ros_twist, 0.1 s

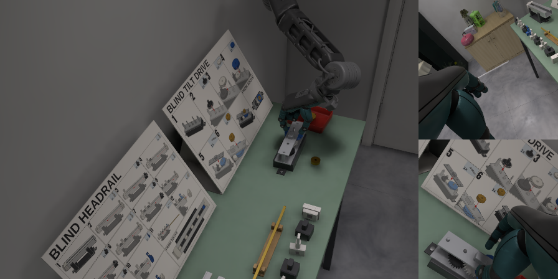R 471 -412 922, 0 -2 -100, -15 -99 2, 16, tips 15 25 124, 16 69 125, 6 43 71, -10 41 64. L 457 -52 1116, 0 0 -100, -100 0 0, 96, tips 15 12 123, 21 -106 124, 4 -106 125, -13 -107 122. Camera 1472 -329 1796, -70 -24 -67, -25 96 -8

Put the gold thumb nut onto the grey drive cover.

right_twist: {linear: {x: 0.064, y: 0.162, z: -0.034}, angular: {x: 0.04, y: -0.01, z: 0.28}}
right_gripper: {position: 0.023}
right_thumb: {thumb_x: 0.000, thumb_y: 0.000, thumb_z: 0.000}
right_index: {index_x: 0.000, index_y: 0.000, index_z: 0.000}
right_middle: {middle_x: 0.005, middle_y: -0.004, middle_z: 0.010}
right_ring: {ring_x: 0.000, ring_y: 0.000, ring_z: 0.000}
left_twist: {linear: {x: 0.000, y: 0.000, z: 0.000}, angular: {x: 0.00, y: 0.00, z: 0.00}}
left_gripper: {position: 0.096}
left_thumb: {thumb_x: 0.000, thumb_y: 0.000, thumb_z: 0.000}
left_index: {index_x: 0.000, index_y: 0.000, index_z: 0.000}
left_middle: {middle_x: 0.000, middle_y: 0.000, middle_z: 0.000}
left_ring: {ring_x: 0.000, ring_y: 0.000, ring_z: 0.000}
